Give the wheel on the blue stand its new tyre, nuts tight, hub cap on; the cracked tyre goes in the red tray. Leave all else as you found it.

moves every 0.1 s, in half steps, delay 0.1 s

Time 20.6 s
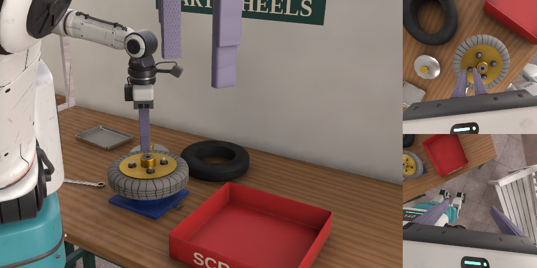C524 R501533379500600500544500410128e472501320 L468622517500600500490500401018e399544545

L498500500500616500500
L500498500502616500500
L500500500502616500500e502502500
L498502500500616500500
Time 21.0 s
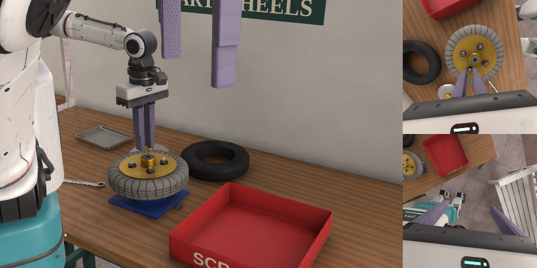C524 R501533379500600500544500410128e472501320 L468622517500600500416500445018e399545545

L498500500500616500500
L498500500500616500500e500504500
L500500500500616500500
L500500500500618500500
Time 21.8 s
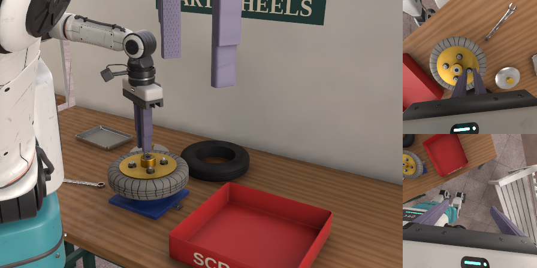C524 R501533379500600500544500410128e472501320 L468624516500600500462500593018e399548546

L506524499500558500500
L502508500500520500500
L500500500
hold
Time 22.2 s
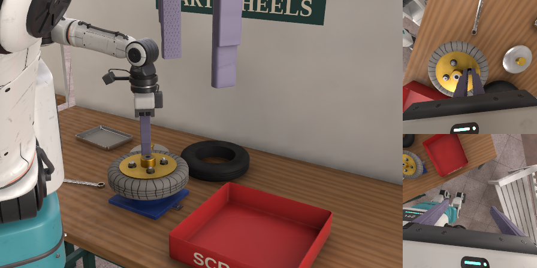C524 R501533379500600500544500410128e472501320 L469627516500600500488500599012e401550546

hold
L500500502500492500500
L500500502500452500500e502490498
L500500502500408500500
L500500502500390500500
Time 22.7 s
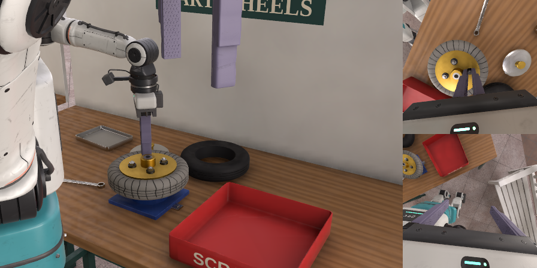C524 R501533379500600500544500410128e472501320 L469627516500600500463500593012e400549546

L500500500500386500500e498498500
L500500500500386500500
L500500500500386500500e502492498
L500500500500386500500
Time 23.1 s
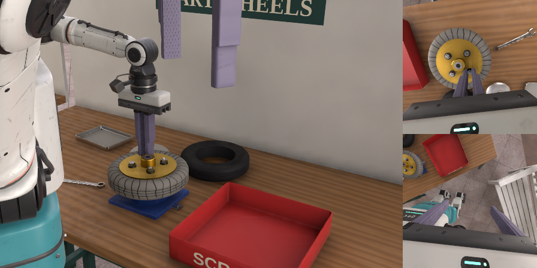C524 R501533379500600500544500410128e472501320 L469627517500600500405500532012e400548546

L502500500500386500500
L502500500500386500500e506494497
L502500500500386500500
L502500500500388500500
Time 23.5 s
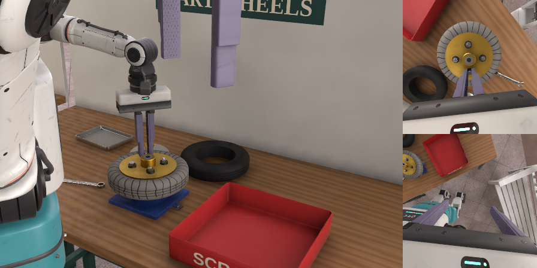C524 R501533379500600500544500410128e472501320 L468627517500600500415500447012e400547545

L504500500500388500500e504492498
L504500500500386500500
L504500502500386500500
L504500502500386500500e500496500
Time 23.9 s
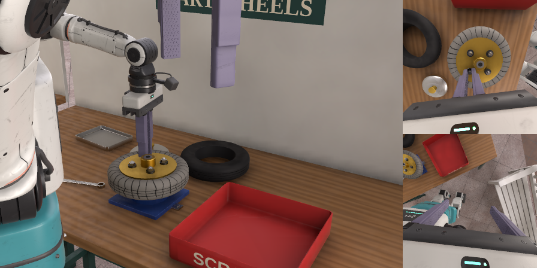C524 R501533379500600500544500410128e472501320 L468627516500600500485500401012e401546545

L504500502500386498500
L504500502502386498500e502492498
L504500504502386500500
L504500504500386500500
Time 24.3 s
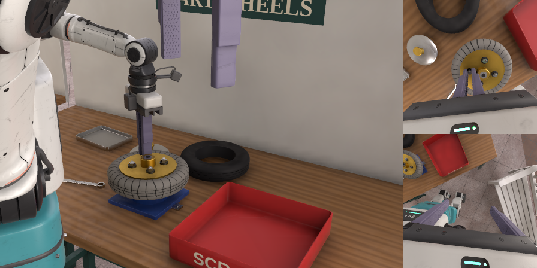C524 R501533379500600500544500410128e472501320 L468627516500600500566500425012e401545545

L504500504500386498500e500492498
L502500504502386498500
L502500504502386500500
L502500504502386500500e502494498
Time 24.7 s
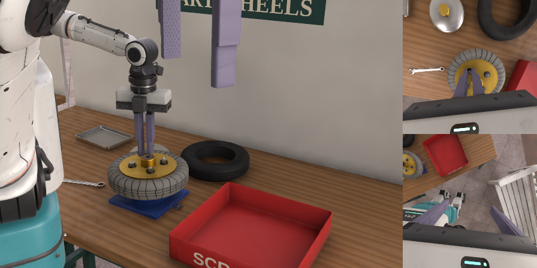C524 R501533379500600500544500410128e472501320 L469626516500600500600500503012e401544545

L502500504502394500500
L500500504502434500500
L500500504
hold
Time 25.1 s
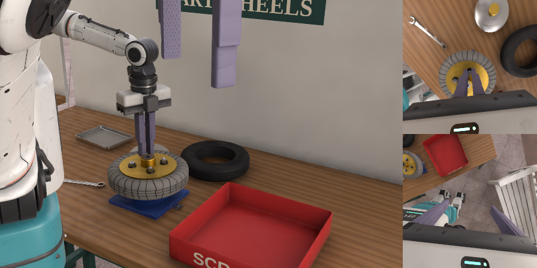C524 R501533379500600500544500410128e472501320 L469626516500600500580500560012e401543544

L500500504500500500500
hold
hold
L500500504502502500510
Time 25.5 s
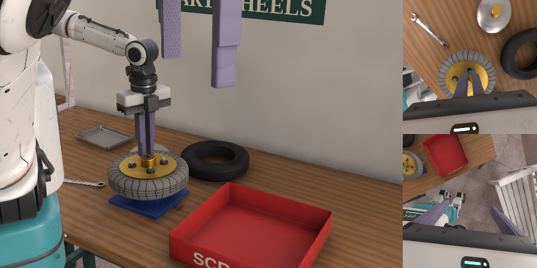C524 R501533379500600500544500410128e472501320 L469626516500600500580500561012e401543544

L500500504502502500506
hold
hold
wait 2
L500496500500508500500
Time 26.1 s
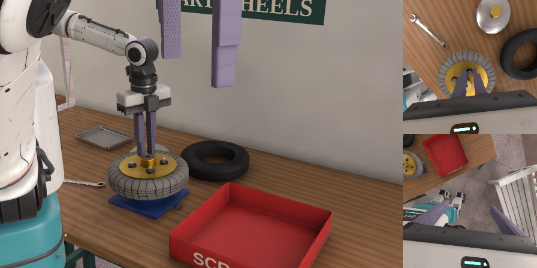C524 R501533379500600500544500410128e472501320 L469626517500600500580500560018e401543545

L500482500500542500500
L500470500500580500500e494490499
L498478500500604500500e496492498
L500492500500614500500e498500500
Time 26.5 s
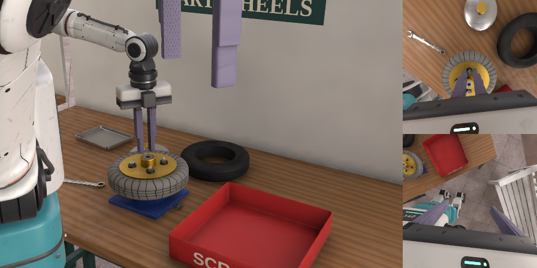C524 R501533379500600500544500410128e472501320 L469622517500600500597500522018e400542544

L500500500500616500500
L498500500500616500500
L498500500500616502500
L498500500500616500500e502502500
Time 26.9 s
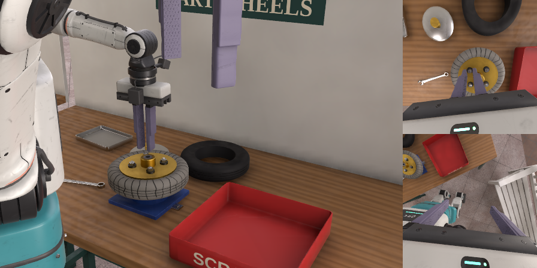C524 R501533379500600500544500410128e472501320 L469622517500600500579500438018e400545545

L500500500500616500500
L500500500502618500500
L498500500502618500500e500504500
L498500500500616500500
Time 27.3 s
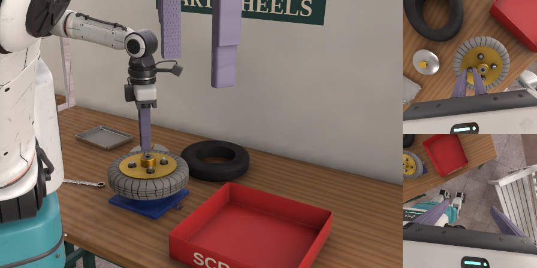C524 R501533379500600500544500410128e472501320 L468622517500600500501500400018e399545545

L500500500500616500500
L500502500500616500500e498506502
L498500500500616500500
L498500500500616500500e500500500
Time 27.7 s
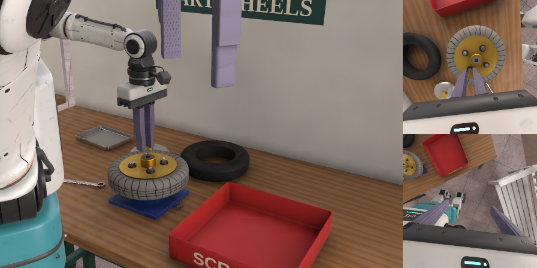C524 R501533379500600500544500410128e472501320 L468622517500600500423500436018e399547545

L498500500500616500500
L500500500500616500500
L500500500500616500500e502504500
L500500500500616500500
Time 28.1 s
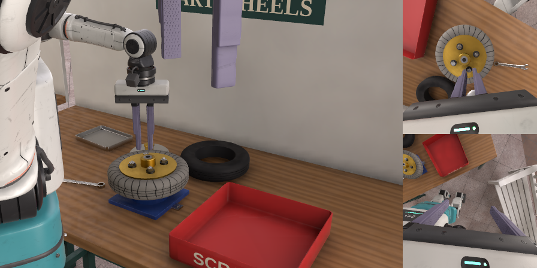C524 R501533379500600500544500410128e472501320 L468622517500600500402500520018e399548546

L500500500500618500500
L498504500500616500500e500502500
L504518500500610498500
L508530499500596498482
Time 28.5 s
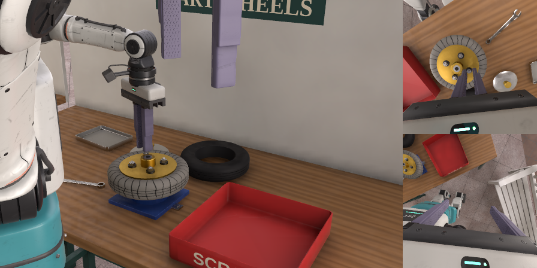C524 R501533379500600500544500410128e472501320 L468623517500600500454500589018e399549546

L506522499500558500500
hold
L500500502
L500500502500492500500
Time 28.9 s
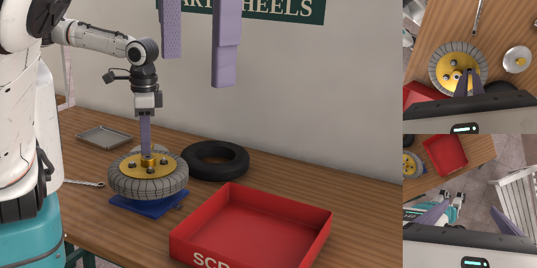C524 R501533379500600500544500410128e472501320 L469626516500600500488500599012e400550546

L500500502500452500500
L500500502500408500500e502490498
L500500502502390500500
L500500502502386500500
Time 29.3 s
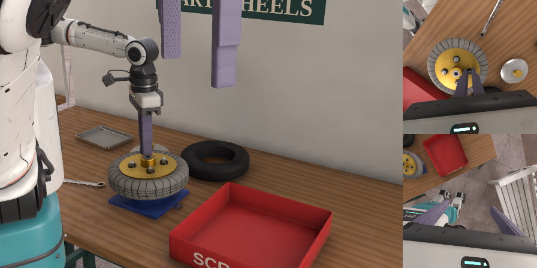C524 R501533379500600500544500410128e472501320 L469626516500600500444500583012e400549546

L500500502500386500500
L502500500500386500500e498494500
L502500500500386500500
L502500500500386500500
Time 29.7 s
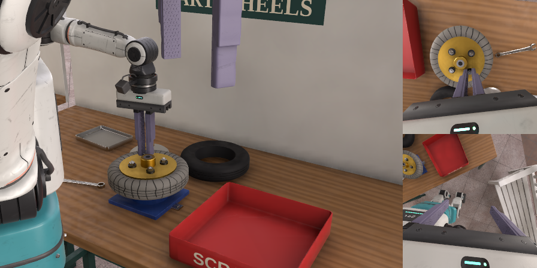C524 R501533379500600500544500410128e472501320 L469626517500600500401500510012e400549546

L502500500500386500500e502490498
L502500500500386500500
L502500500500386500500
L504500502500388500500
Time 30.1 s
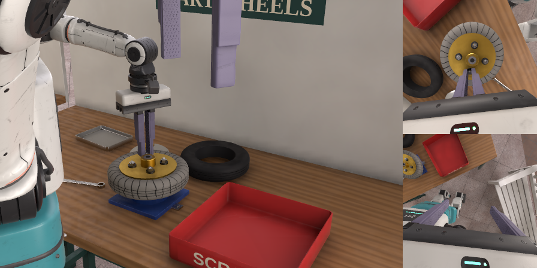C524 R501533379500600500544500410128e472501320 L469626516500600500428500430012e400548546

L504500502500388500500e504492498
L504500502500386500500
L504500502502386500500
L504500502502386500500e502494500
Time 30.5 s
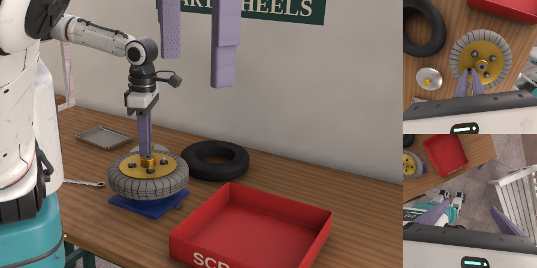C524 R501533379500600500544500410128e472502320 L468626516500600500507500400012e401547545

L504500502500386498500
L504500502502386498500
L504500504502386500500e502490498
L504500504500386498500
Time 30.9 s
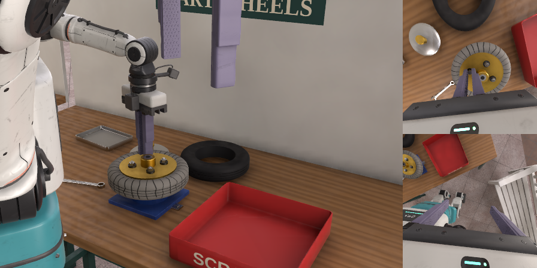C524 R501533379500600500544500410128e472501320 L469626516500600500581500441012e401546545

L502500504502386498500
L502500504502386500500e504492498
L502500504500386500500
L502500504502394500510
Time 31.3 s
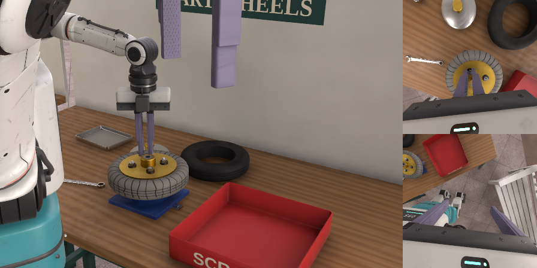C524 R501533379500600500544500410128e472501320 L469626516500600500597500524012e401545545

L502500504502434500506
hold
hold
L498498498500508500500
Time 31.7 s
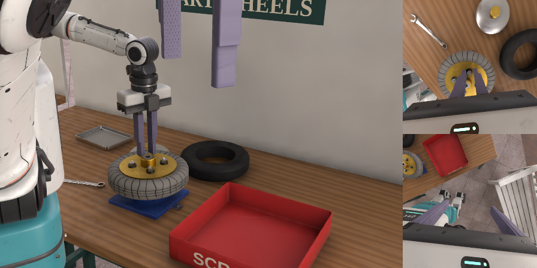C524 R501533379500600500544500410128e472501320 L469626517500600500580500561022e401545545

L500484498500542500500e498490498
L500470500500582500500e494488499
L500478500500604500500e496498500
L498494500500612500500e498504500
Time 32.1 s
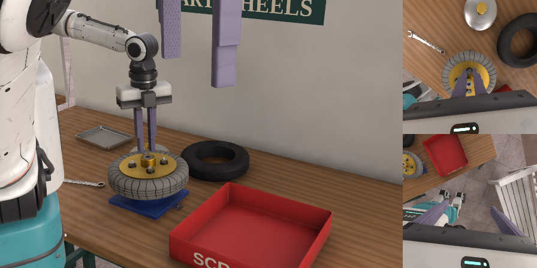C524 R501533379500600500544500410128e472501320 L469622517500600500598499522018e400544545

L498500500500616500500
L500500500500618500500
L500500500500618502500e502504502
L498500500500616502500
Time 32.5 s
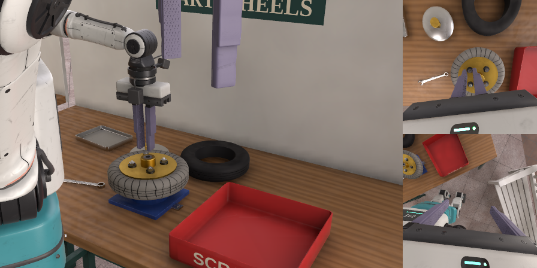C524 R501533379500600500544500410128e472501320 L469622517500600500579499438018e400545545

L498500500500616500500
L498500500500616500500e498502500
L500500500500616500500
L500500500500616500500
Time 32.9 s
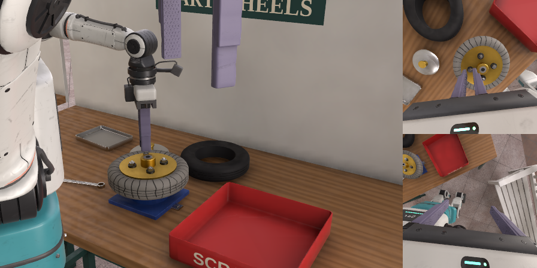C524 R501533379500600500544500410128e472502320 L468622517500600500501500400018e399546545

L498502500502616500500e496504502
L498500500502616500500
L500500500500616500500
L500500500500616500500e498502500
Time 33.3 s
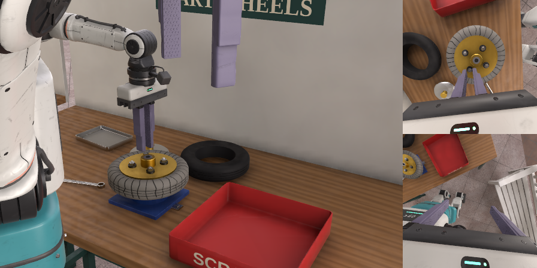C524 R501533379500600500544500410128e472501320 L468622517500600500423500436018e399548546

L500500502500618500500
L498500500500618500500
L498500500500616500500e500502500
L500500500500616500500
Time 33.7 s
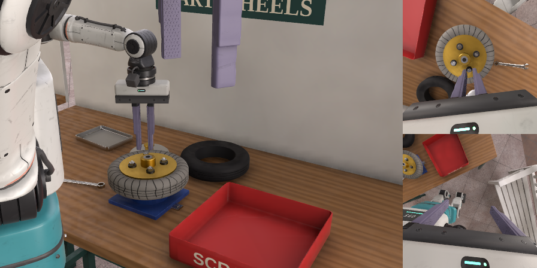C524 R501533379500600500544500410128e472501320 L468622517500600500402500520018e399548546

L500500500500616500500
L500504500500616500500e500502500
L504516500500610500500
L508528499500596500482
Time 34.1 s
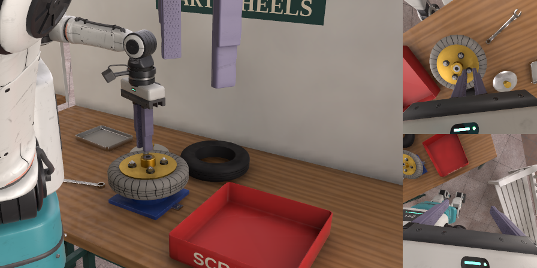C524 R501533379500600500544500410128e472502320 L468623517500600500454500589018e399549546

L506522499500558500500
hold
hold
hold
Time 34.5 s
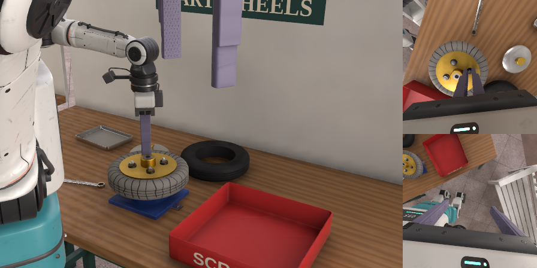C524 R501533379500600500544500410128e472501320 L469626516500600500488500599012e400551546

L500500502500500500500
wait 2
L500500502500450500500
L500500502500402500500e498494500
L500500500500388500500
